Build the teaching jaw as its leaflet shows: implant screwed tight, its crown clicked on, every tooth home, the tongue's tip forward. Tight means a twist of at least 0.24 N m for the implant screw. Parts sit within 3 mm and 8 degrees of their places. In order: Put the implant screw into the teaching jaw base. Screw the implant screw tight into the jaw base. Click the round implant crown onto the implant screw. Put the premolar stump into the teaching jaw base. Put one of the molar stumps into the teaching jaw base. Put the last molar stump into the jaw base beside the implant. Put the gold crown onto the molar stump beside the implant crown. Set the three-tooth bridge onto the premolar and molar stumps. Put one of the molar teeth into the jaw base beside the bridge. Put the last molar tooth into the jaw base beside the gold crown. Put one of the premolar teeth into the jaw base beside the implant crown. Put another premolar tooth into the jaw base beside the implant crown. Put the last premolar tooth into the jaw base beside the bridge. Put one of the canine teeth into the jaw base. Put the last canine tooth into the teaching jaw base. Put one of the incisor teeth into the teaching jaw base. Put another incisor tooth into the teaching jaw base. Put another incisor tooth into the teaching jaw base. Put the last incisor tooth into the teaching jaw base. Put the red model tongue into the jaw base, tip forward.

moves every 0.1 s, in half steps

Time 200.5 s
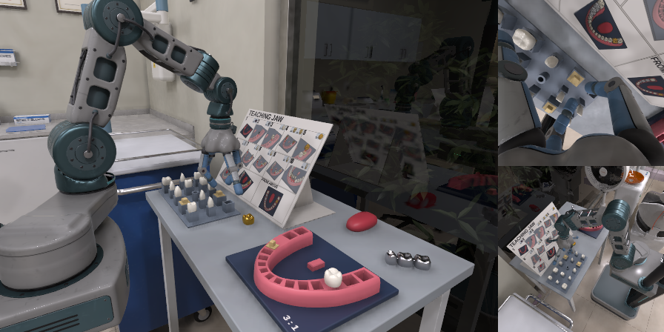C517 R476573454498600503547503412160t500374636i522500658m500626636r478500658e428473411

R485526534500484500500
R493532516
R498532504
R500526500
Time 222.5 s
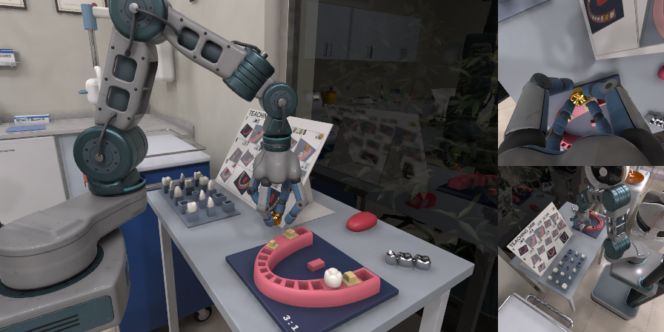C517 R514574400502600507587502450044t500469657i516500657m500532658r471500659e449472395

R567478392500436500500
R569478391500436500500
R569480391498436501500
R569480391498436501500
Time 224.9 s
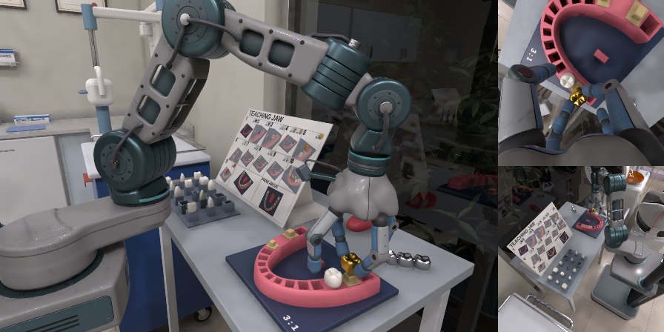C517 R540573358496600506594502534109t500432657i516500657m500560659r471500659e479480372

hold
R500502500
R500506500
R500510500
R500512500
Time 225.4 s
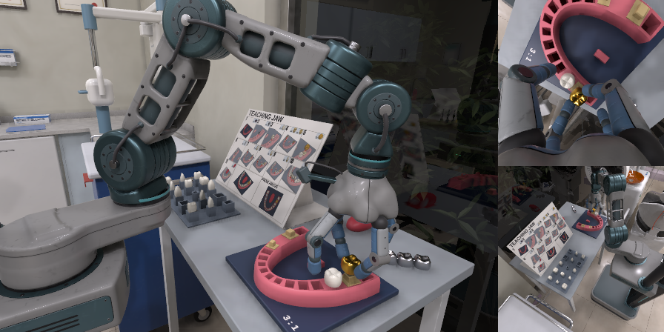C517 R540574358496600506594502534110t500432657i516500657m500560659r471500659e479480372

R500512500
R500512500
R500512500
R500512500
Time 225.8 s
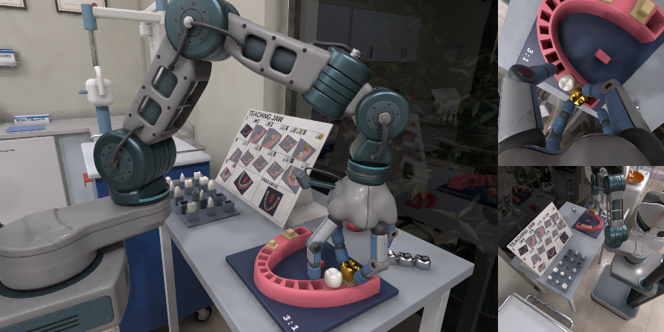C517 R540576358496600506594502534110t500432657i516500657m500560659r471500659e480481372

R500512500
R500510500
R500510500
R500508500
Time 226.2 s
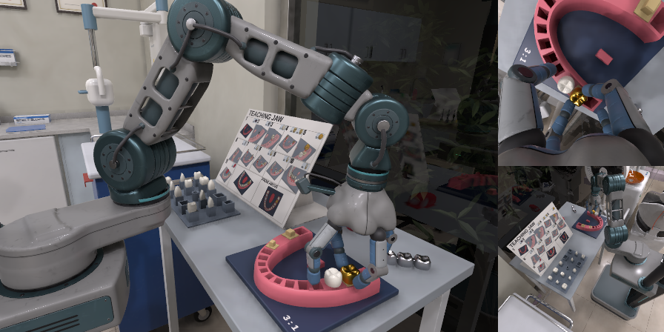C517 R540579358496600506594502534110t500432657i516500657m500560659r471500659e481481372

R500506500
hold
hold
Rt500506500i506500500m500502499r492500500
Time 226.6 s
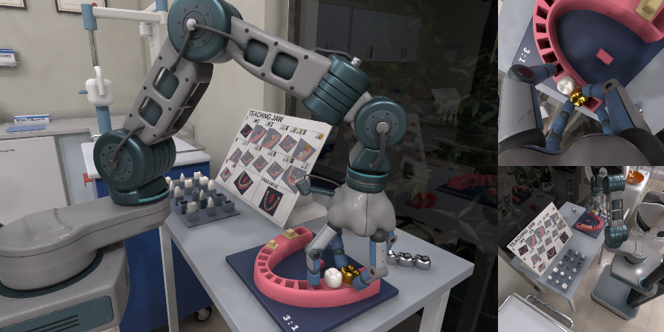C517 R540579358496600506594502534110t500432657i516500657m500561659r471500659e481482372

hold
Ri506500499m500501499r493500499
Ri506500499r495500499
Ri506500499r498500499
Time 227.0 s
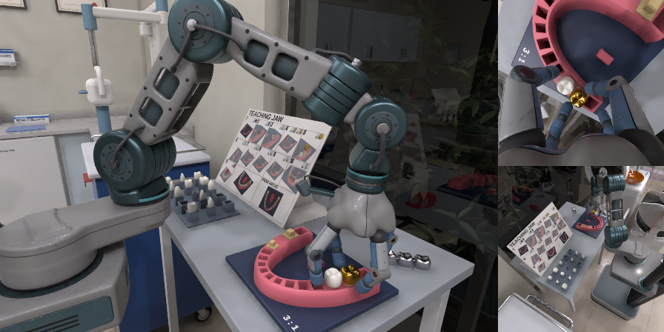C517 R540579358496600506594502534105t500437657i523500656m500562658r463500658e481482372

Ri509500501
Ri510500502
Ri510500502
hold
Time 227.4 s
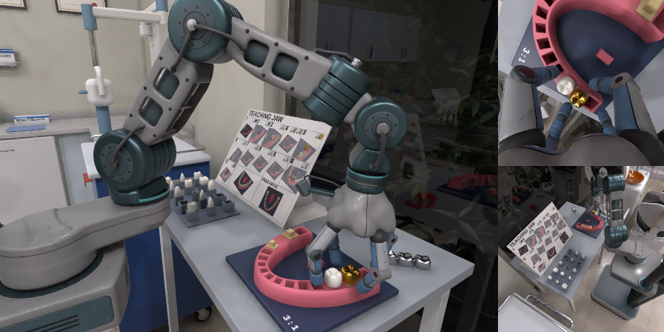C517 R540579358496600506594502534105t500437657i534500657m500562658r463500658e481482372

hold
R500488500t500512500i501500500m500489500r502500500
R501476502500502500500m500488500
R513466506499514498500t500512500m500488500
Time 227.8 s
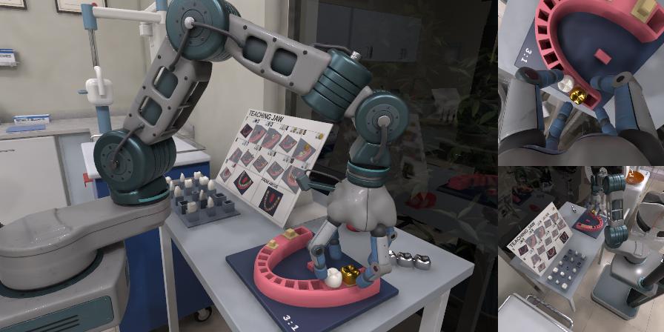C517 R541576358496600506595502532086t500447658i536500657m500553658r464500658e480481372

R529466511497532499500t500512500m500488500
R549478520497552499500t500499500m500488500
R564494527497568499500m500487500
R576504535497580499500t500503500i495500499m500497499r504500499
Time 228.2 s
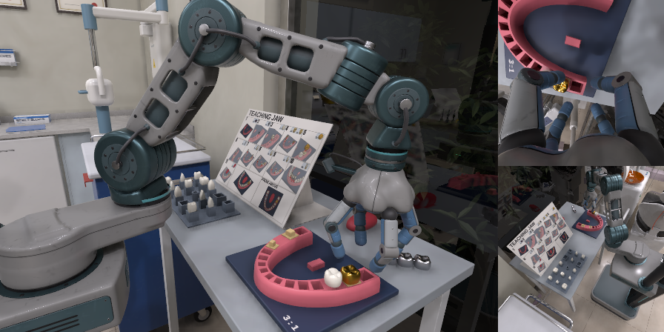C517 R552572363499600504600502492071t500449658i536500657m500539658r465500658e484483373

R582506538497588499500t500513498i488500496m500493497r512500496
R584508537496592498500t500510500i501500500m500497500r499500500
R584508537495590499500t500502500i499500500m500494500r501500500
R575506533496580500500t500505498i493500497m500486496r507500497
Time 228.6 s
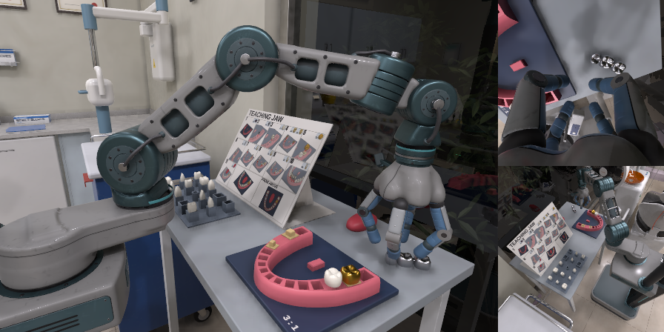C517 R569574370500600501574501433056t500459657i532500656m500534657r469500657e497493375

R563506528497566499500t500504500i504500501m500500501r496500500
R546504520499548498500m500503501r494500501
R530504513499532498500t500502501
R516502507500516500500t500502499i496500499m500496498r504500499
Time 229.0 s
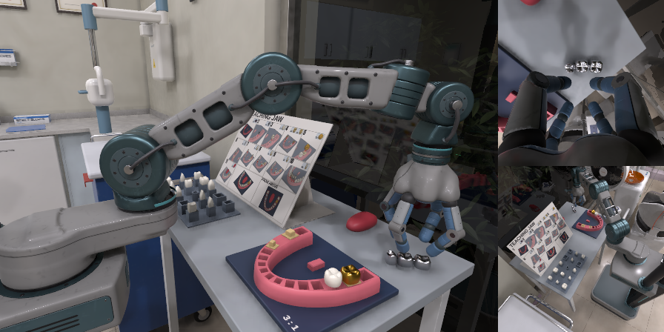C517 R578575374500600499549500413051t500464657i535500657m500534657r466500657e506502376

Rt500501501i501500501m500502501r499500501
Rt500500501m500502501r498500501
hold
Ri502500500
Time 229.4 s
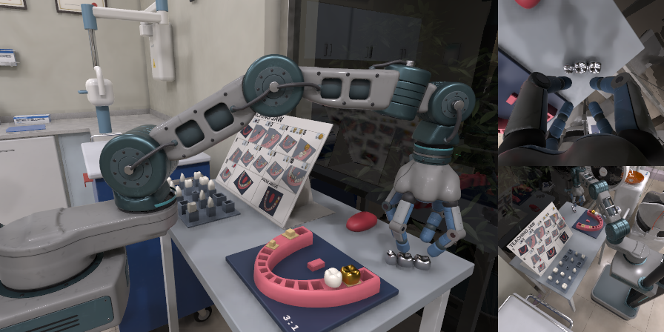C517 R578575374500600500549500413051t500465658i535500658m500535658r465500658e506502376

R502506508m500501500
R507514524502496499500
R510528538500492500500
R511538542500492500500
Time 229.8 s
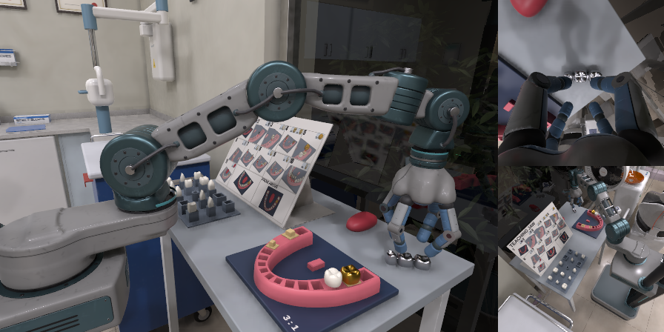C517 R579579380499600500552500414052t500465658i535500657m500536658r465500658e508505377

R508546534500494500500
R504550519
R500544504
R500534500
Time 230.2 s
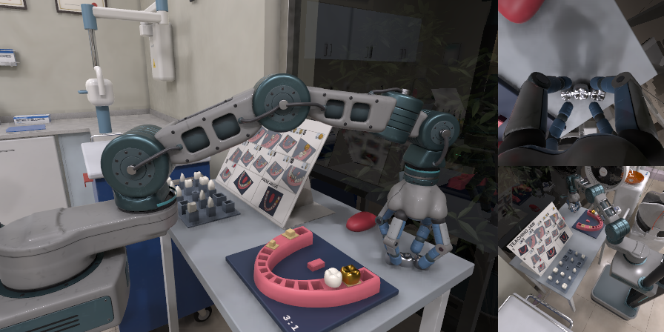C517 R580588383499600500553500415052t500465658i535500657m500536658r465500658e510509380

R500520500
hold
hold
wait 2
Rt500506500i495500500m500495500r505500500
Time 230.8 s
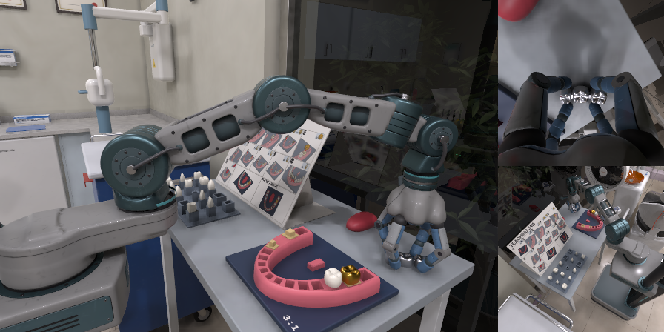C517 R580590383500600500553500415052t500465658i535500657m500536658r465500658e510510380

hold
Rt500506500m500495500r506500500
Rt500506500i495500500m500494500r506500500
Rt500506500i495500500m500499500r505500500
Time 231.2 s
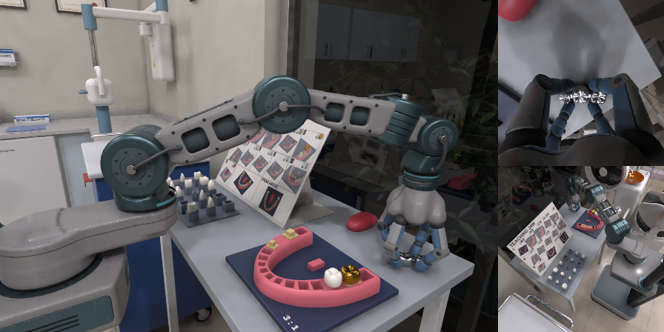C517 R580590383500600500553500415040t500472658i531500658m500531658r471500658e510510380

Rt500506500i495500500r506500500
Rt500501499i494500499r506500499
Ri494500499r506500499
Ri494500499m500499499r507500499
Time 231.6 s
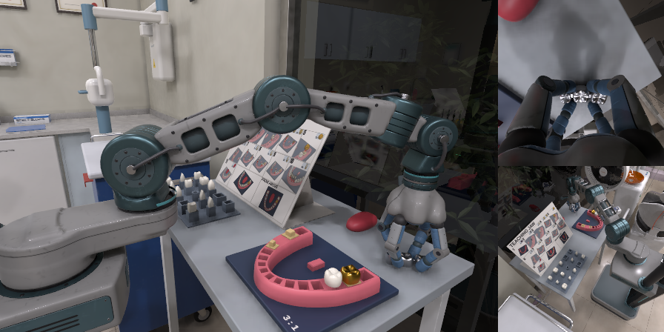C517 R580590383500600500553500415039t500474658i527500658m500532658r475500658e510510380

hold
Ri497500499r501500499
Rt500506498i490500496m500489497r510500496
Rt500512495i481500491m500480492r519500490
Rt500516492i475500487m500473488r526500486
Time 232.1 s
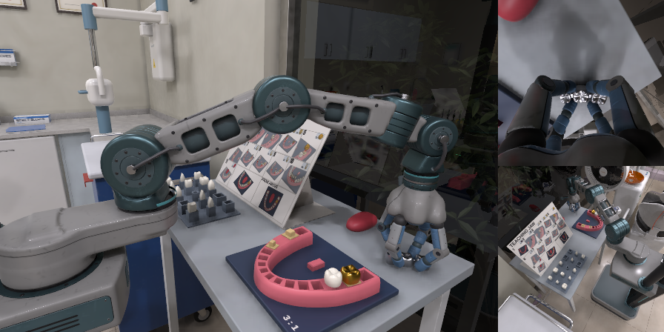C517 R580590383500600500553500415035t500475657i525500658m500529657r478500658e510510380

Rt500515493i475500487m500477490
Ri474500486m500487494
Ri475499487
Ri475499487r523499487
Ri475499487r523499487
Ri475498487m500488495r523498487
R500490500i475498487r523498487
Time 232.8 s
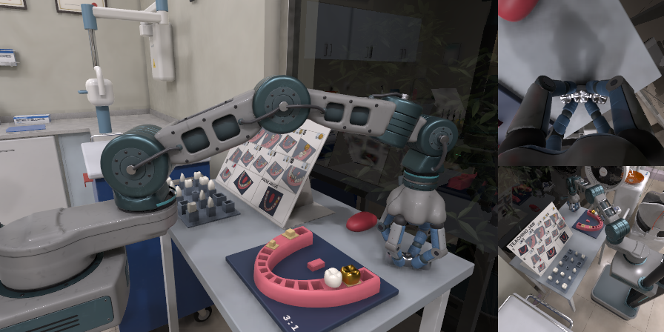C517 R580590383500600500553500415028t500476656i525500657m500523655r479500657e510510380

R500472500i475498487r523498487
R488456500500494500500i475498487r523498488e485480506
R470452501500486500500i475497487r523497488
R443458505500476500500i475497486m501488495r523497487
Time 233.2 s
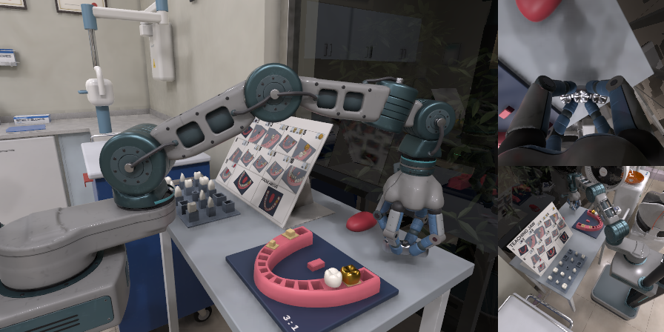C517 R576581383500600500559500419028t500476656i525500657m500523655r479500657e506505381

R418470506500464500500i475497486m501489495r523497487
R398478508500456500500i475496486m501489495r523496487
R385482509498450501500i475496486m501489495r523496487
R380484509498448501500i475496486m501489495r523496487
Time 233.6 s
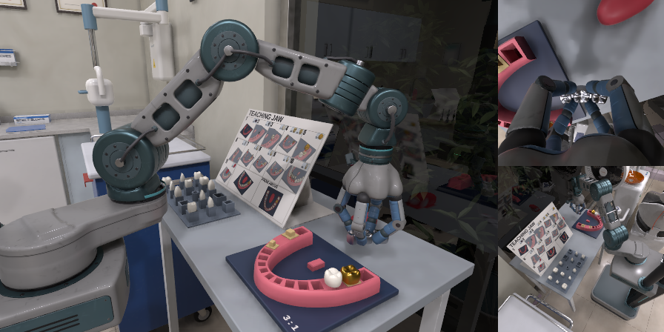C517 R555577385501600500582499443028t500476656i525500657m500523655r479500657e489489385

R378486508498448501500i474496486m501489495r523496487
R378486508499448503500t500515493i474495486m501490496r523495487
R378486508499446503500i474495486m501490496r523495487
R387486508499450503500i474495486m501490496r523495487
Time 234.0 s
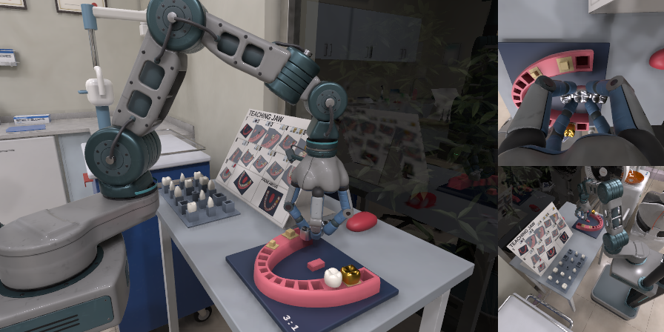C517 R529574387501600501597499477028t500476656i525500657m500523655r479500657e467477389

R400488507498456504500i474495486m501490496r523495487
R422490506498466504500i474495486m501491496r524495487
R446494503499476503500i474495486m501491496r524495487
R469496502501486502500i474495486m501491497r524495487
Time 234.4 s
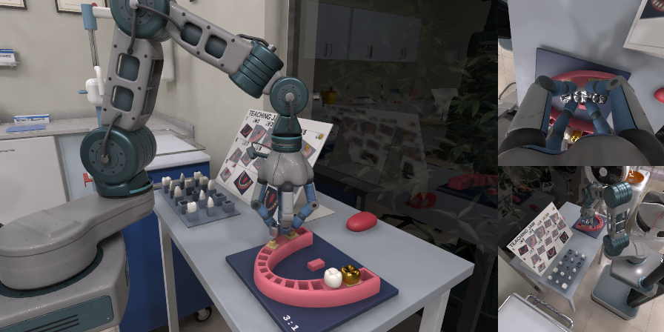C517 R514572388501600500600499500028t500476656i525500657m500523655r479500657e452471391

Ri474494486m501492497r524494487
Ri474494486m501492497r524494487
R502500499498500501500i474494486m501492497r524494487
Ri474494486m501492497r524494487
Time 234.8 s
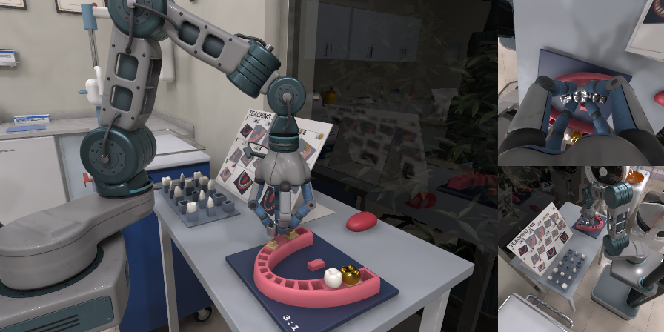C517 R514572388500600500600500501028t500476656i525500657m500523656r479500657e451471391

Ri474494486m501493497r524494487
Ri474494485m501493497r524494487
R500504500i474494486m501493498r524494487
R500510500i474493485m501493498r524493487
R500512500i473493485m501494498r524493487
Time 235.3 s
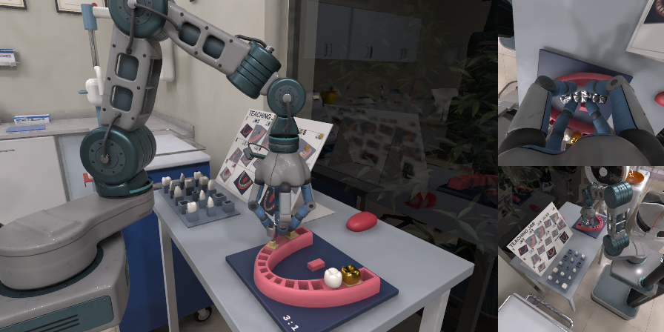C517 R514573388500600500600500501028t500476656i525500657m500523656r479500657e452471391

R500512500i473493485m502494498r524493487
R500512500t500514493i473493485m502494498r524493487
R500512500i473493485m502494498r524493487
R500510500i473493485m502495498r524493487
